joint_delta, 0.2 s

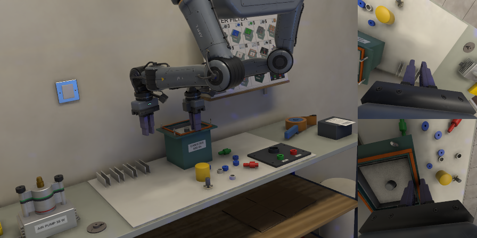R joints 2 -3 -43 84 -25 -88 -22, 303 57 183, -3 0 -100, -100 -1 3, 17. L joints -30 -9 15 123 -4 -91 1, 245 305 238, 1 0 -100, -26 97 0, 16. Torso joints 733. Base. Camera -977 865 651, 84 -48 -27, -52 -85 -9

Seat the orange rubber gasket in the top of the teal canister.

R500500500500500500500503 B500500500
